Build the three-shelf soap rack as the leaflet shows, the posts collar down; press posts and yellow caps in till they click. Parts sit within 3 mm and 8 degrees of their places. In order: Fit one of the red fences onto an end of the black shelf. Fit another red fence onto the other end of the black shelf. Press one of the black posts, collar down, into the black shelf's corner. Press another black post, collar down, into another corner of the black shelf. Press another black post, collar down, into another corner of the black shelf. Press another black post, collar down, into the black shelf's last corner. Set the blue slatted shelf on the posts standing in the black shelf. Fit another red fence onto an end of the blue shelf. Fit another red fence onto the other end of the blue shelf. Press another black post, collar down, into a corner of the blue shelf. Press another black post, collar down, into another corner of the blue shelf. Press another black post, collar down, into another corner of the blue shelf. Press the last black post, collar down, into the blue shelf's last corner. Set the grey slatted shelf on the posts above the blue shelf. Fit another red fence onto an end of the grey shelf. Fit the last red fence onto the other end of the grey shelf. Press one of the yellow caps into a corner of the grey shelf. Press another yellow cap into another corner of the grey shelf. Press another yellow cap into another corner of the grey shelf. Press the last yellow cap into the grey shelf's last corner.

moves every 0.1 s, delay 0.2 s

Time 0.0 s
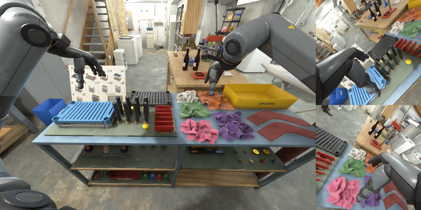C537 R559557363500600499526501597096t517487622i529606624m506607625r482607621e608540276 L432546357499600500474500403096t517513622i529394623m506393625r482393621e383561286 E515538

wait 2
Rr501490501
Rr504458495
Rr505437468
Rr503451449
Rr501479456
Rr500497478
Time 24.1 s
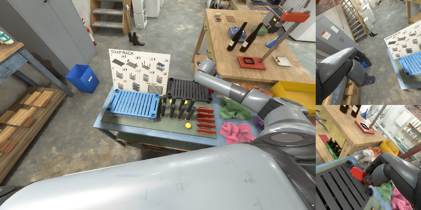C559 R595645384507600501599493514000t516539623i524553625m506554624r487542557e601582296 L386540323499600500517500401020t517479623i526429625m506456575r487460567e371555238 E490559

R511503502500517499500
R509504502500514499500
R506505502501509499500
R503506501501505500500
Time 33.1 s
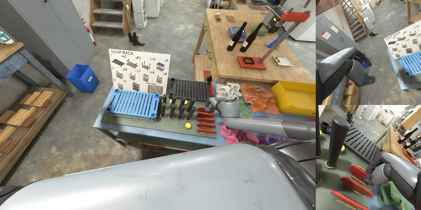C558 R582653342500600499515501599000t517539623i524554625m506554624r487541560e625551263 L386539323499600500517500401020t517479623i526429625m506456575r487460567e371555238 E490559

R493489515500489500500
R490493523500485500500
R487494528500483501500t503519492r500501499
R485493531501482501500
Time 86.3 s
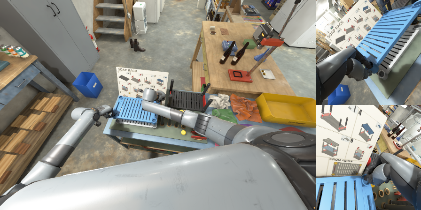C559 R502671371499600499568501573000t516541623i524554624m506554624r486542556e553608295 L416671337500600500452500412000t515458623i524447624m506455564r486458556e396604231 E490559

R519451507e518494506 L517451507
R527456510e520493506 L525457509
R535465513e524492505 L533465512
R542472515500500499500 L541473513
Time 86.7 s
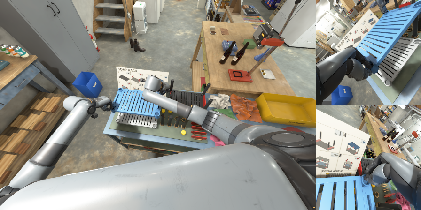C559 R509650374499600499569502573000t517541623i524554624m506553624r486543556e562606297 L424651340500600500452500412000t515458623i524447624m506455564r486458556e394602233 E490559

R547479514 L546480513
R550484512 L548484512
R551486510 L549486509
R551487509e532491492 L550488507
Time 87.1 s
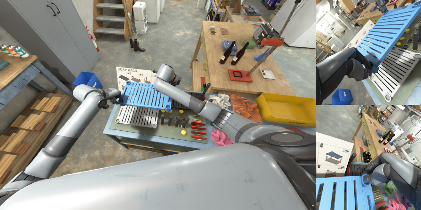C559 R529641379500600499568501573000t517541623i524554624m506553624r486543556e574603296 L443641346500600500452500412000t515458623i524447624m506455564r486458556e399605243 E490559

R552489507e532489491 L550490507t509468483r500499500
R552490507e530490489 L550491507
R552491507e527490489 L550492506
R552491507e525489488 L550492506
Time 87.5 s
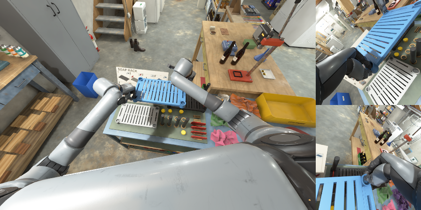C559 R551636383499600499568501573000t517541623i524554624m506553624r486543556e588599292 L465636350500600500452500412000t515458623i524447624m506455564r486457556e408609254 E490559

R552491506e524488488 L550492506500500500500
R552492507e522488489 L551493506
R552493508e519488491 L551494507
R551493511e516487494 L550494510
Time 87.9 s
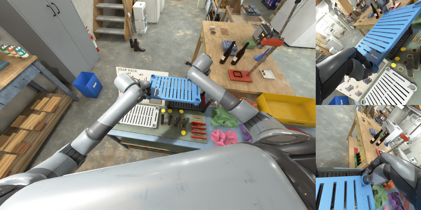C559 R576632387499600499568501573000t517541623i524554624m506553624r486543556e598594287 L490632353500600500452500412000t516458623i524447624m506455564r486457556e421610265 E490559

R551494514e513487498 L550495514e524486533
R547496519501500499500e507488504 L547497518e514475541
R543498525e501489511 L543499524500500500500e513467544
R533503528 L532503528e513466539
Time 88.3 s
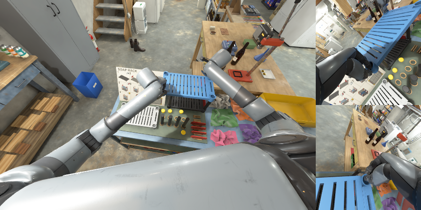C558 R595631393499600499568501573000t517541623i524554624m506553624r486543556e603589287 L509631359499600500452500412000t516458623i524447624m506455564r486457556e431604280 E490559

R521509529 L520509530e515475526
R512519525 L510520526500500499500e517488512
R506530517 L505532517e516498502
R502536509501500500500 L501538509e512504497
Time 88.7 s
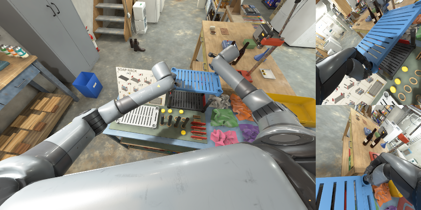C559 R606636405499600499569501573000t517541623i524554624m506553624r486543556e598586295 L520636370499600499453499412000t516458623i524447624m506455564r486457556e439593292 E490559

R501534504 L499536504e509506496
R500526501 L499528501
R500515500 L499518500
R500508499 L498510500
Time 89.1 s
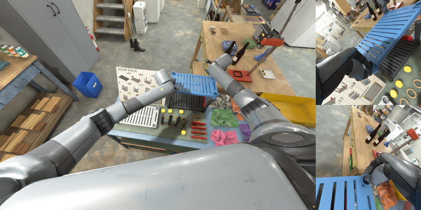C559 R607650408499600500569501573000t517541623i524554624m506553624r486543556e591589299 L521650374499600499453499412000t516458623i524447624m506455564r486457556e444595291 E490559

R499503499 L498505499t510468482i498532480
R499501499 L498503499500500500500
R500500499
hold
